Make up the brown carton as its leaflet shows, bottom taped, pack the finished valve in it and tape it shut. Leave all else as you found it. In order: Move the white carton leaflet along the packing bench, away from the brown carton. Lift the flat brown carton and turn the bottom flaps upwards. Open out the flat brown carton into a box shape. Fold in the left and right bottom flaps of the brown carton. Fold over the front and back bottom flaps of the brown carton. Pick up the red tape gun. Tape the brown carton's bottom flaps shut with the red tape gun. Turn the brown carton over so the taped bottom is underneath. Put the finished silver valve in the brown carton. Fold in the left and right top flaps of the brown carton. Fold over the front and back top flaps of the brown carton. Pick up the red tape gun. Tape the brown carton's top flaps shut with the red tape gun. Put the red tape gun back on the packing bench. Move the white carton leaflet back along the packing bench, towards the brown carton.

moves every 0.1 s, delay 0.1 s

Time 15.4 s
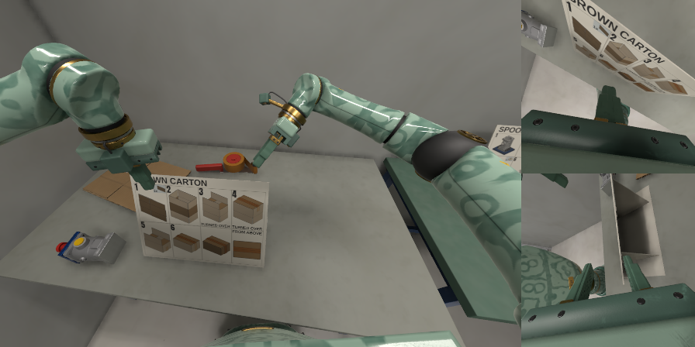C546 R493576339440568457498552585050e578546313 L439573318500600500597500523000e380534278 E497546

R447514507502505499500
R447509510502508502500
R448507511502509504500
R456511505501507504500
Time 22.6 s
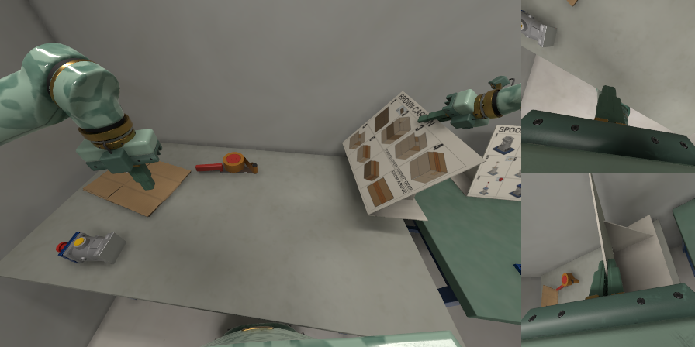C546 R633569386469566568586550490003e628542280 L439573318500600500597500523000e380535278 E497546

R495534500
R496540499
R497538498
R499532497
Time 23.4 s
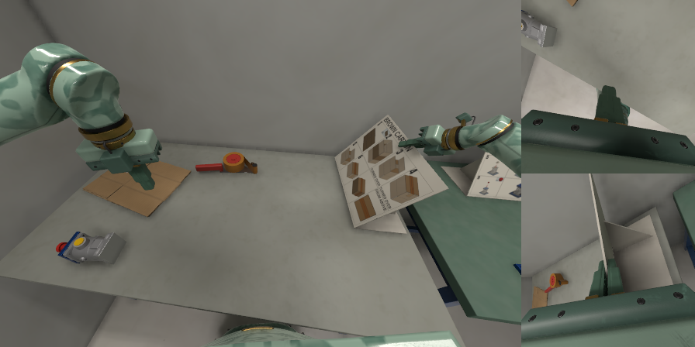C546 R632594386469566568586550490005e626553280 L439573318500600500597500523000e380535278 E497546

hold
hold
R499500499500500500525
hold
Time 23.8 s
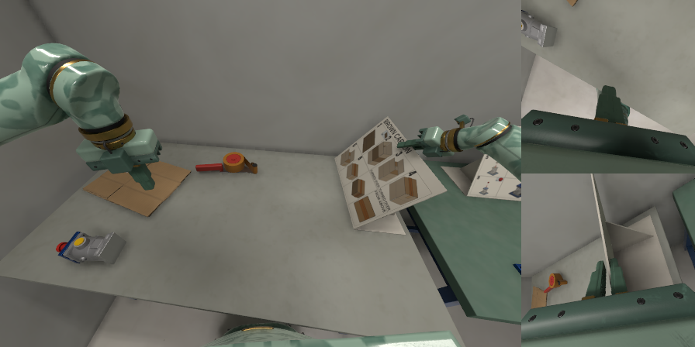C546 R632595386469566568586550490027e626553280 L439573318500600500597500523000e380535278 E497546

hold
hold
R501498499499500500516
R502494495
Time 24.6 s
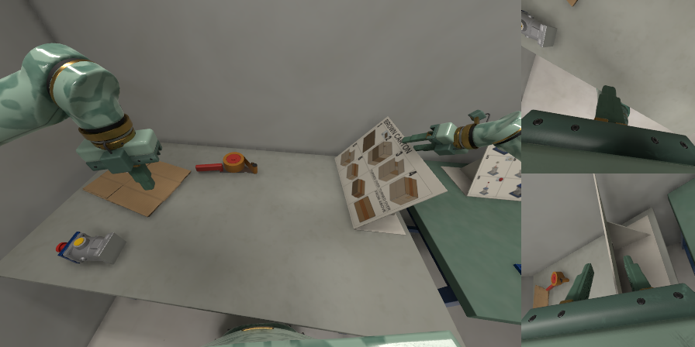C546 R635585378470567568586550490051e632548271 L439573318500600500597500523000e380535278 E497546

R511459474
R508453481
R505452487
R503469492
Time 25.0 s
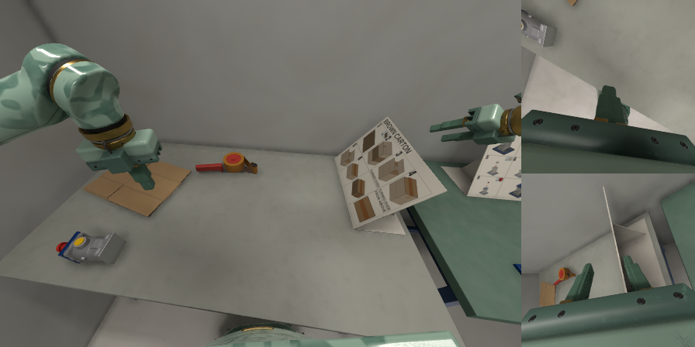C546 R639566370470567568586550490051e636541263 L439573318500600500597500523000e380535278 E497546

R501489497
hold
hold
hold
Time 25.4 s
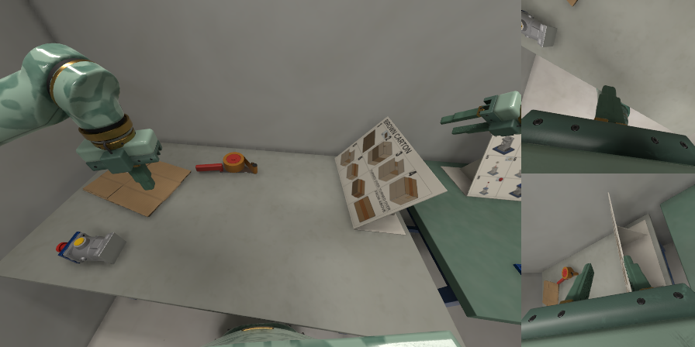C546 R639563369469567568586550490051e636540263 L439573318500600500597500523000e380535278 E497546

B499503498
B498509494
B497515489
B495520484
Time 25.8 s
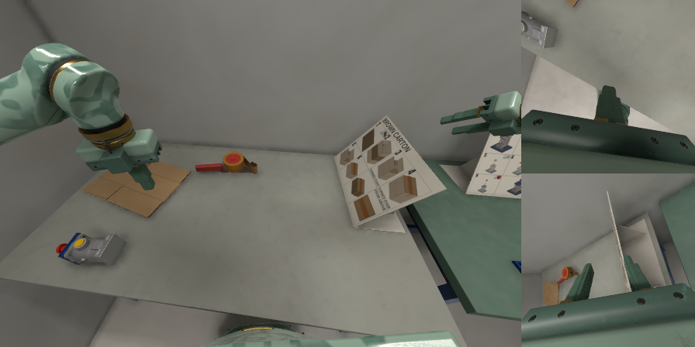C546 R639563369469567568586550490051e636540263 L438573318500600500597500523000e380535278 E497546

B494526480
B493531477
B492537472
B492541469
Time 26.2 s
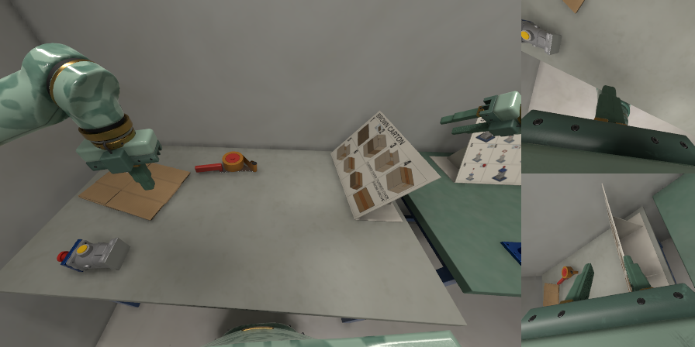C546 R639563369469567568586550490051e636540263 L438573318500600500597500523000e380535278 E497546

B491545466
B490548464
B489552462
B489554460
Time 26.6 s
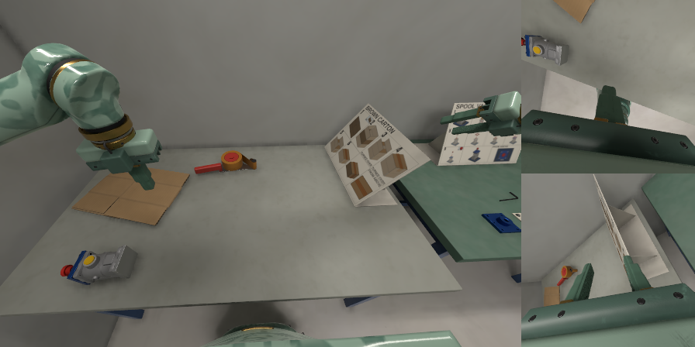C546 R639563369469566568586550490051e636540263 L438573318500600500597500523000e380535278 E497546

B489554459
B488554459
B488556459
B489555460
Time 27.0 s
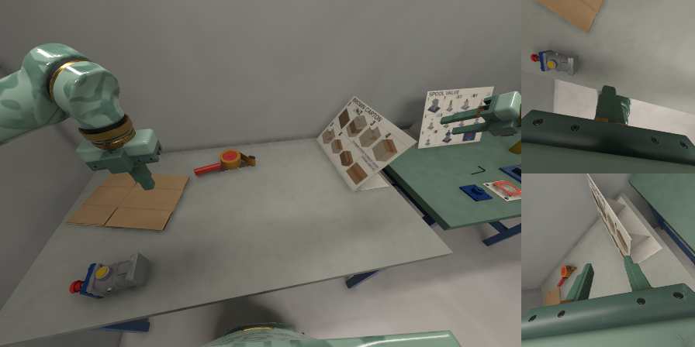C546 R639563369469566568586550490051e636540263 L438573318500600500597500523000e380535278 E497546

B489553460
B490550462
B490548464
B491544467
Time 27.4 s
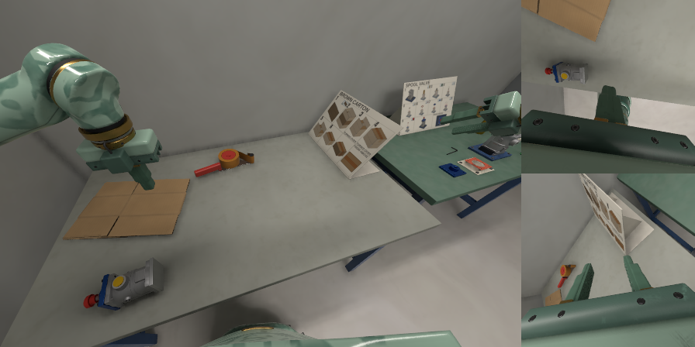C546 R639563369469566568586550490051e636540263 L439573318500600500597500523000e380535278 E497546

B491541470
B492536474
B493531477
B495525481
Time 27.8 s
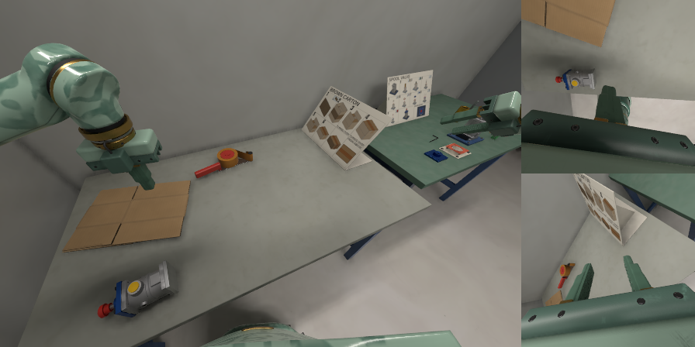C546 R639563369469566568586550490051e637540263 L439573318500600500597500523000e380535278 E497546

B496519485
B497514489
B498508494
hold
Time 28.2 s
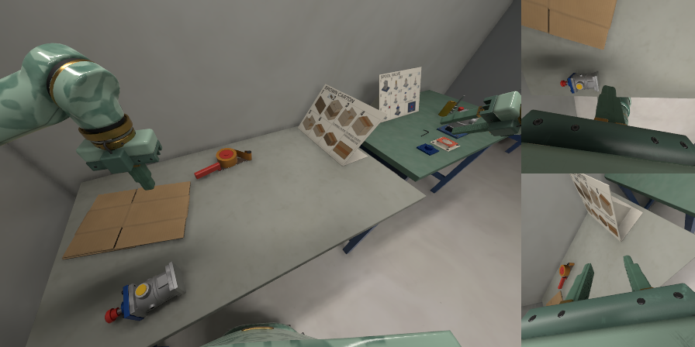C546 R639563369469567568586550490051e637540263 L439573318500600500597500523000e380535278 E497546

hold
hold
hold
hold
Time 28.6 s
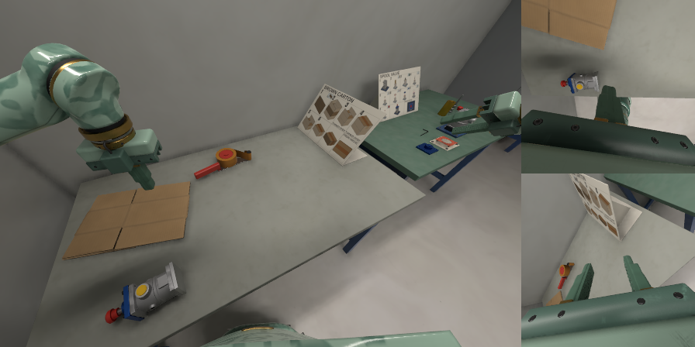C546 R639563369469567568586550490051e636540263 L439573318500600500597500523000e380535278 E497546

R500501500 L500502500
R500509500e500510501 L500508500e499506501
R500518500e501520501 L500516500e498513502
R500524501e501525501 L500523500e498520503
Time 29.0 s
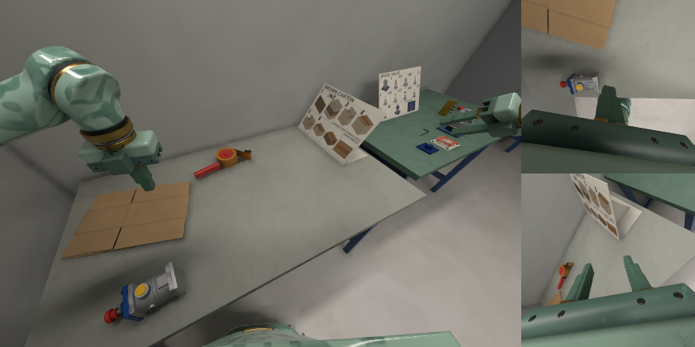C546 R639564368469567568586550490051e636541263 L439574317500600500597500523000e380534278 E497546

R500525501e501524500 L500525501e498521503
R500522499e501521500 L499522500e498519503
R500517498500500500500e502518500 L499518499e498517503
R500515499e502518500 L500516499e498517503
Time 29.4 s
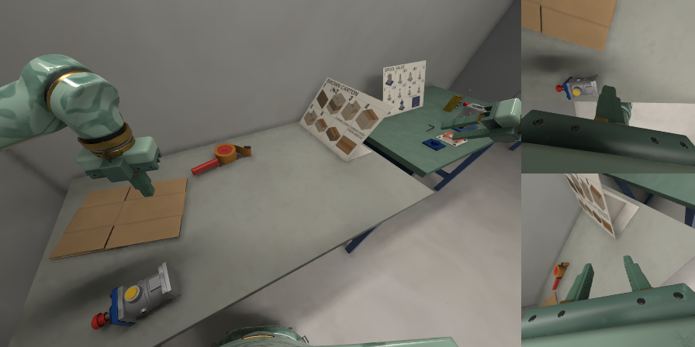C546 R640565365469567568586550490051e637542259 L439575314500600500597500523000e379534276 E497546

R500510499e501518500 L500511499e498515504
hold
L500499498
hold
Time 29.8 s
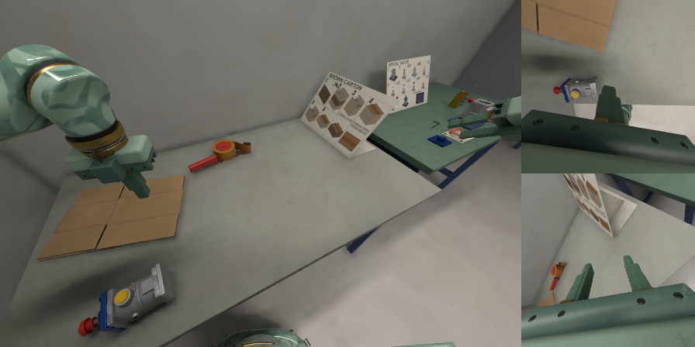C546 R640563363469567568586550490051e638541257 L439573311500600500597500523000e378533274 E497546

L500501499
hold
R493505501500497499503 L497505504499503499515
R472517503498489494500 L489519513496513496500
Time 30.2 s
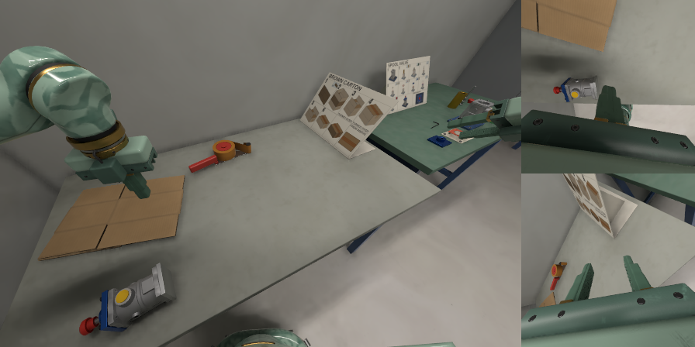C546 R639564363469567567587549492054e638541257 L438574312500600500598500521000e378533274 E497546

R453529506497482489495 L480533522493522493530
R445532507498478488500 L473541525494525491500
R444532503498477488500 L470543524498524490516
R444530499499477488500 L468542522502523490500
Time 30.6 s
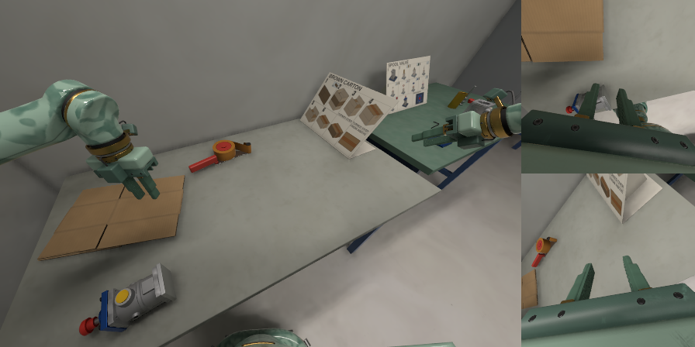C546 R616577365462575554593533518049e635547264 L428591322511599489598488487046e376539271 E497546

R444529496501477488500 L465541521505522490517
R443529494502476488500 L461540520509521491500
R444528491503476489503 L458537520512519491515
R444525488505477489500 L456532519515518492500
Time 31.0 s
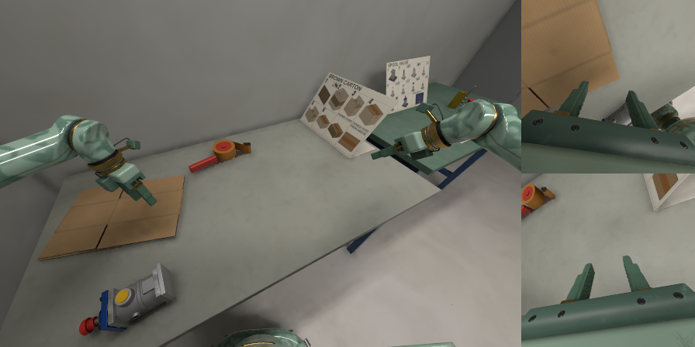C546 R591590363460581542585515551050e631552270 L411608331522597495586477455078e374546266 E497546

R444524485507477490495 L453528519519518492500
R444523483508476491500 L450520520522517492500
R443522481508476492500 L449513521523515493500
R443520480510476494500 L450508520524512495500
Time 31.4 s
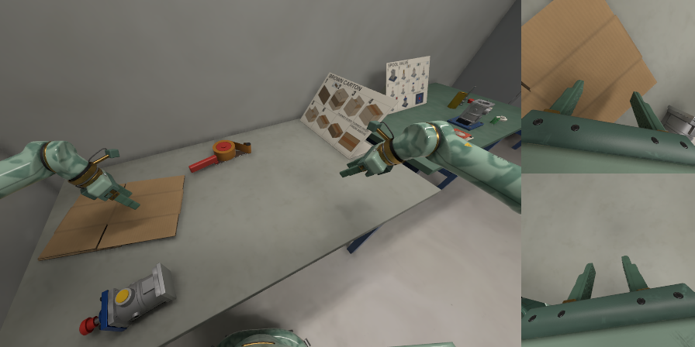C546 R566601356458583537562496579045e627558274 L390618340535592515569486429078e372550261 E497546

R443519478511476496500 L457508517523508497505
R444517477511477498500 L475516510513503499500
R443515476512476499503 L490525504505501500497
R442515476513476500500 L498530502
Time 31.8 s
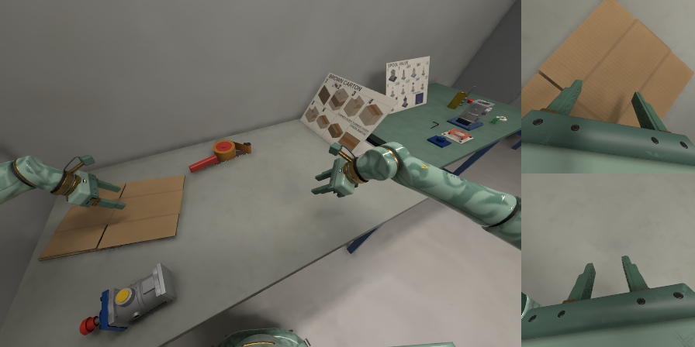C546 R541609346449579534529478593047e622566277 L378625344539587531563499422080e373555260 E497546

R442513476514476501497 L499527501
R442511474515476502500 L500515500
R442510473516477503500
R442509472516477504500
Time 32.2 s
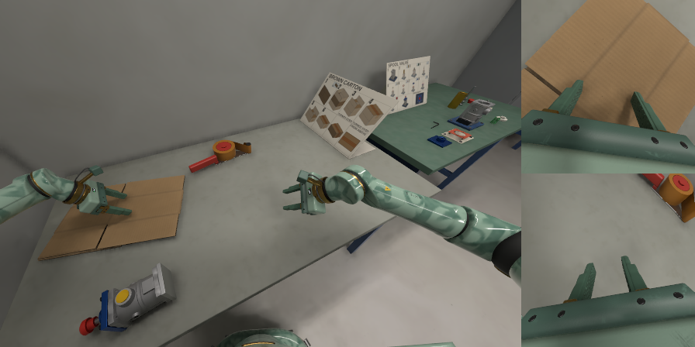C546 R515614335435570530496457590044e613575281 L378633344539587531563500422080e375559262 E497546

R442506470516478504500
R444504469517479505500
R449504469516480506500
R461510476512485505500
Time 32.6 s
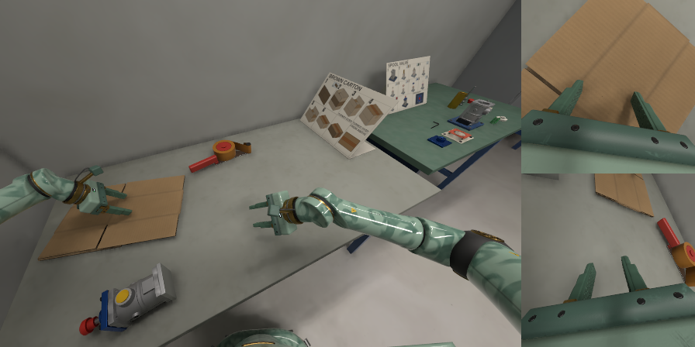C546 R490617321422558523473435571044e601584283 L378633344539587531563500422080e375559262 E497546

R475517486508491503500
R487526496504496501500
R496527502
R500516503
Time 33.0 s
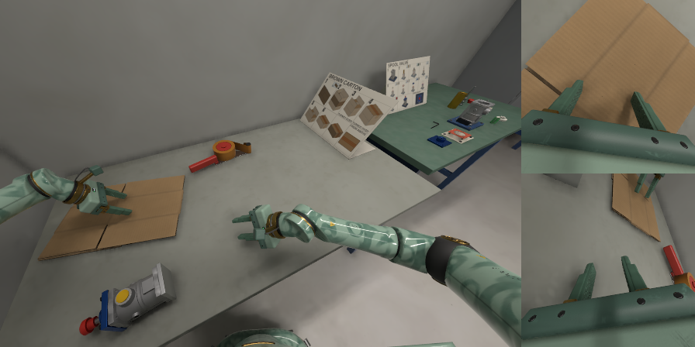C546 R483627318419554520469429563044e595589282 L378633344539587531563500422080e375559262 E497546

hold
hold
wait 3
L500501499
L500502499
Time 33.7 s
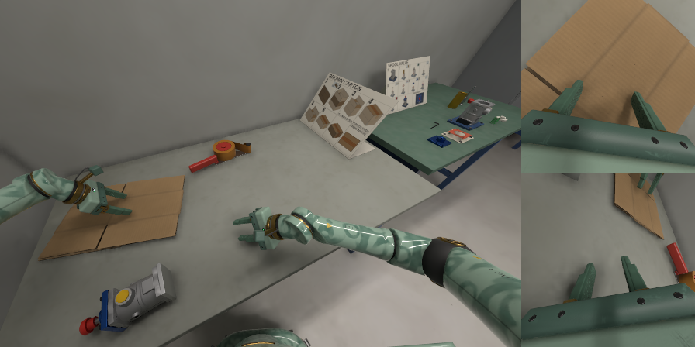C546 R483628319419554520469429563044e595589282 L378633344539587531563500422080e375559262 E497546

L500502500
L500501500
L500501500
R500500499 L500502499
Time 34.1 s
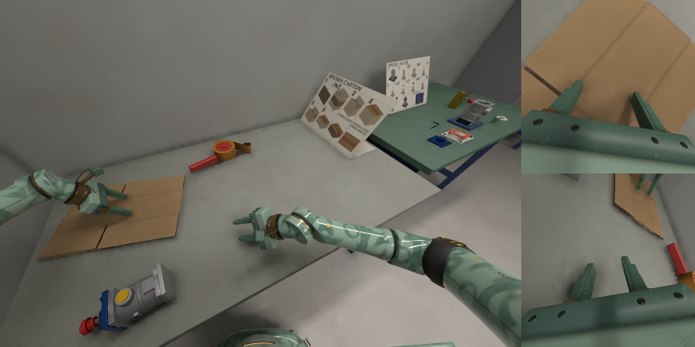C546 R483628319419554520469429563044e595589282 L378634344539587531563500422080e376560262 E497546

L500502499
L500501500
L500501500
L500502500
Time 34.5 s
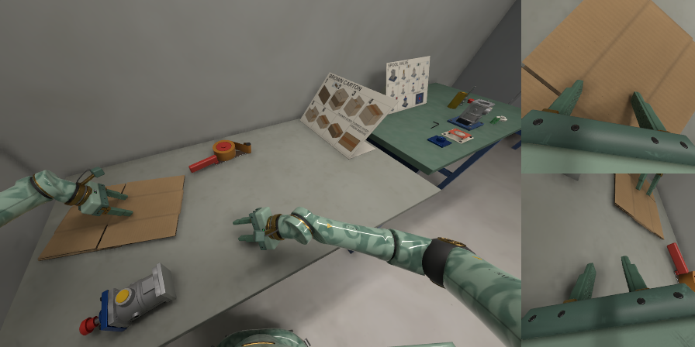C546 R483628319419554520469429564044e595589282 L378635344539587531563500422080e376560263 E497546

hold
L502502498
L505502494
L510503490499499500500
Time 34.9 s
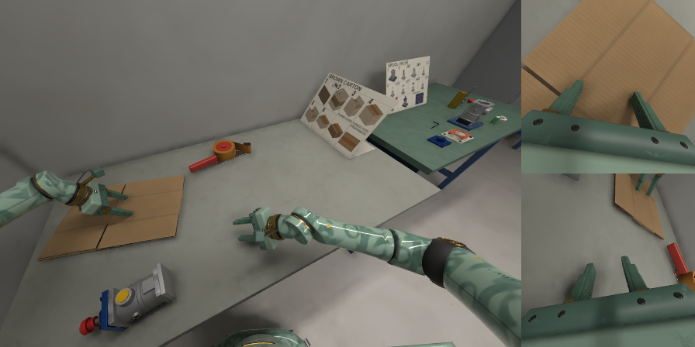C546 R483628319419554520469429563044e595589282 L378635344539586532563500422080e375560261 E497546

L515503488
L520503486
L525504487499499500500
L529504489499498500500
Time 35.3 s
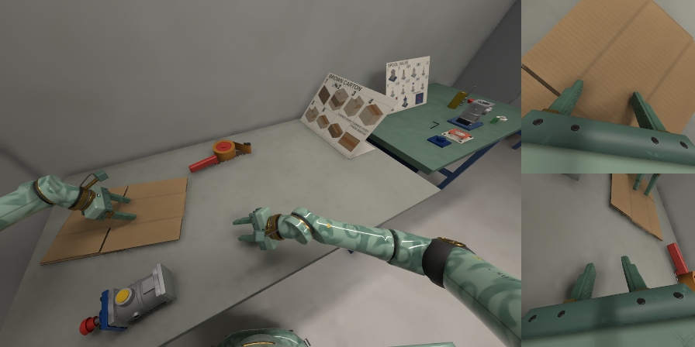C546 R483628319419554520469429563044e595589282 L385635339538587532564500423080e372558255 E497546

L532503492499497500500
L534503496500497500500
L534504499500497500500
L534504501500497499500
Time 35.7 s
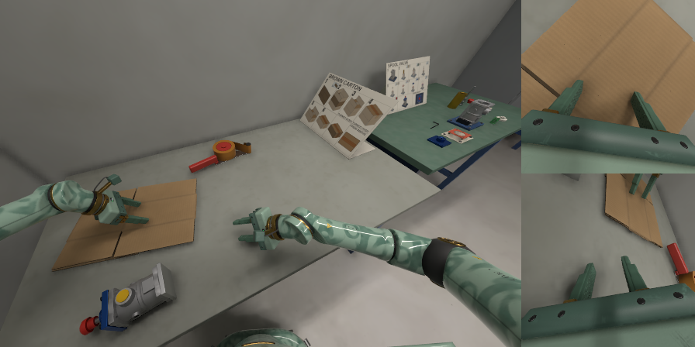C546 R483628319419554520469429563044e595589283 L398635337536587534567500426080e371558253 E497546

L534504503500497499500
L534504504499497500500
L535504506499497500500
L534503506500497500500
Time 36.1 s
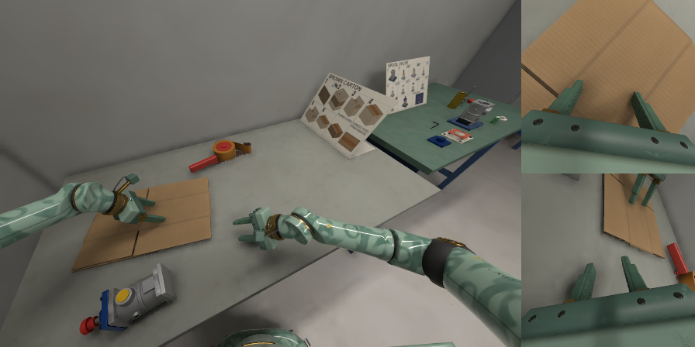C546 R483628319419554520469429563044e595589283 L412635339535587535571500429080e373560257 E497546

L533504507500497500500
L533504510500496500500
L533503510500496500500
L532503510500496500500
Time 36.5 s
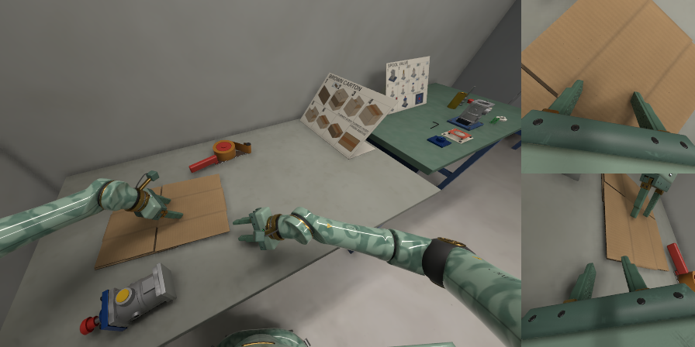C546 R483628319419554520469429563044e595589283 L426635343533587537574500433080e377563263 E497546

L532504510500497500500
L531504510500497500500
L529504510500497500500
L527504510500497500500
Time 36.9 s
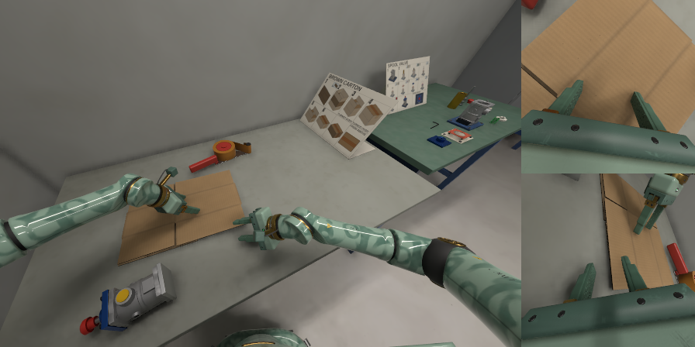C546 R483628319419554520469429563044e595589283 L439635348531587539578500437080e383567270 E497546

L525503509500497500500
L523503509500497500500
L523503509500497500500
L521503508500498500500
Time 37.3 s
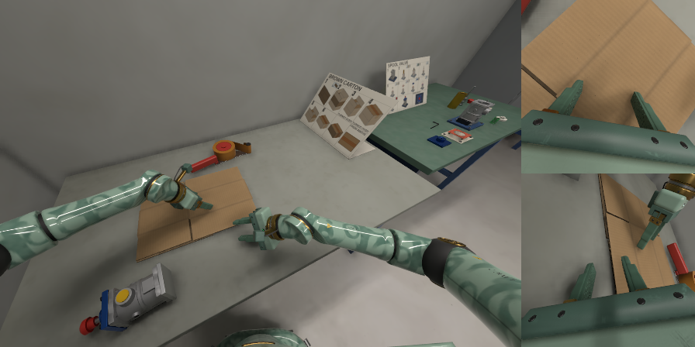C546 R483628319419554520469429563044e595589283 L449635352530587540580500440080e389570276 E497546

L512503504
hold
hold
L501503500
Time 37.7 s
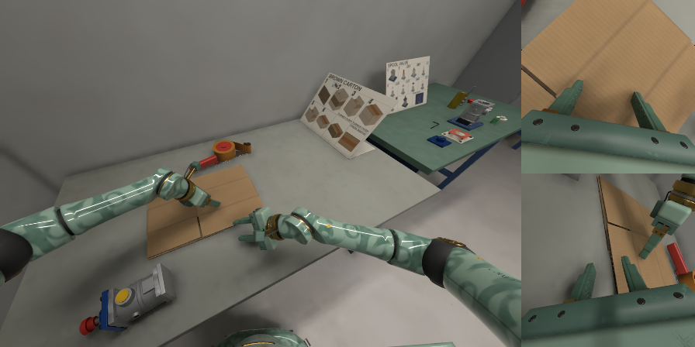C546 R483628319419554520469429563044e595589283 L453635353529587541581500441080e391570277 E497546

R497501503
R492502508500501500500
R489503510500502500500
R489504510500502500500
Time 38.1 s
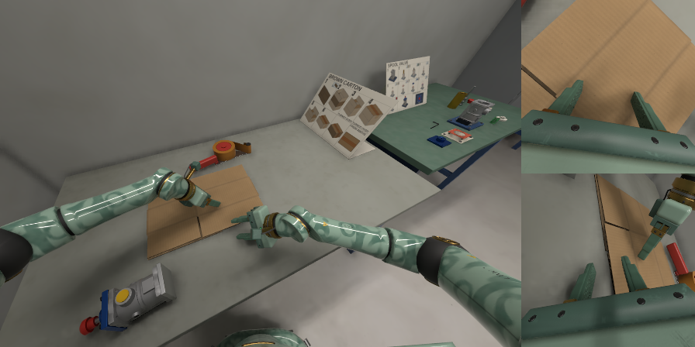C546 R480629321419554521470429564044e592590284 L453635353529587541581500441080e391570277 E497546

R490504510500502500500
R490503509500502500500
R493503506500502500500
R498503503
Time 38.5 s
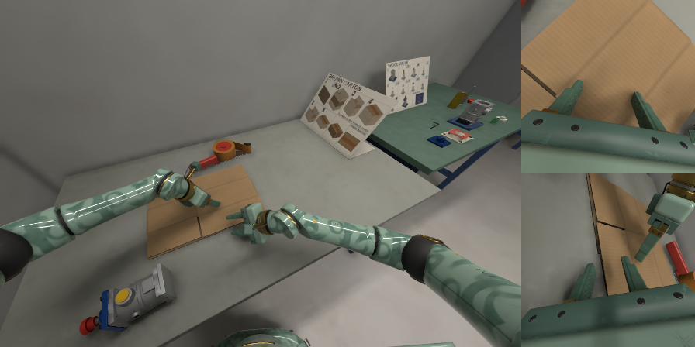C546 R476630325420554524471429565044e587592285 L453635353529587541581500441080e391570277 E497546

R500503500
R500503500
R500503500
R500503500
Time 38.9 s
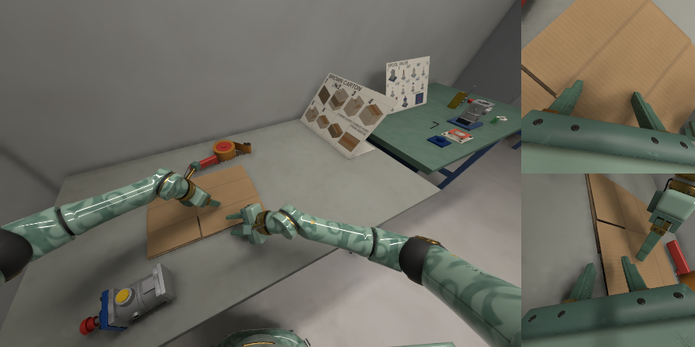C546 R476631325419554524472429565043e586592285 L453635353529587541581500441080e391570278 E497546

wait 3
R501502502
R501500504
R500500507
R498500508
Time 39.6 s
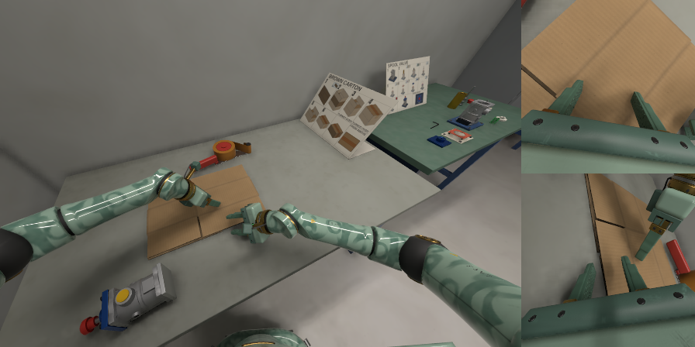C546 R476631327420554524472429565044e586591285 L453635353529587541581500441080e391570277 E497546

R496500508
R496499509
R497495506
R499490504
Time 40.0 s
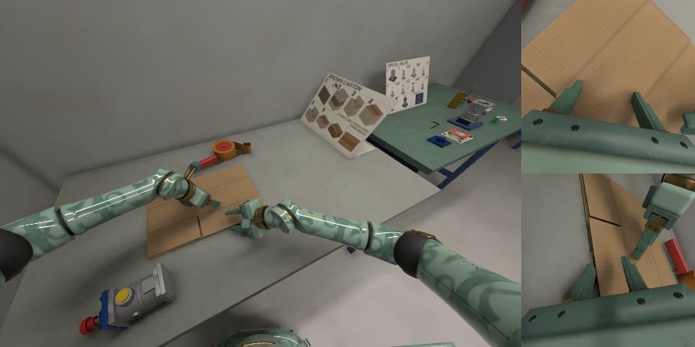C546 R475631329420555524471430565044e584590288 L453635353529587541581500441080e391570277 E497546

R499486504
R498484505501500500497
R496481508501500501507 L501503499499500500500
R494481511501500501490
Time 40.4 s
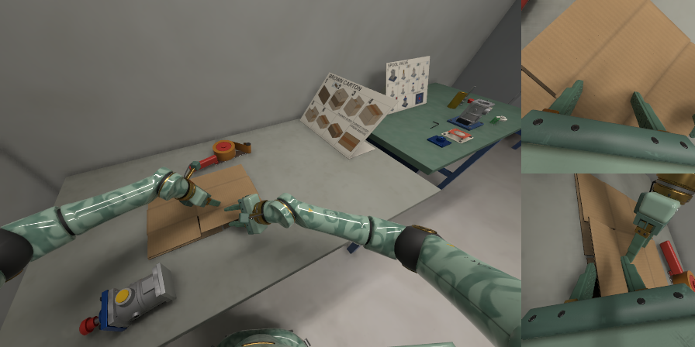C546 R474625331420555523471430565042e584588290 L453635354529586541581500442080e391570277 E497546

R493488516501501501486
R492498518500501501487 L501504498
R492507516
R495514513501500500493
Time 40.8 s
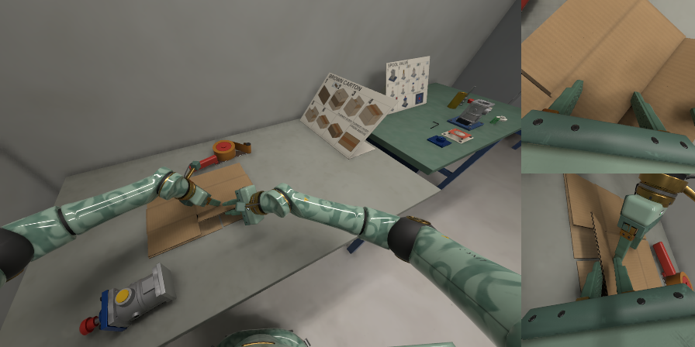C546 R471624337420555523471430565020e580586293 L453635354529586541581500442080e392570278 E497546

R498513506
R501507499
R501503498
hold
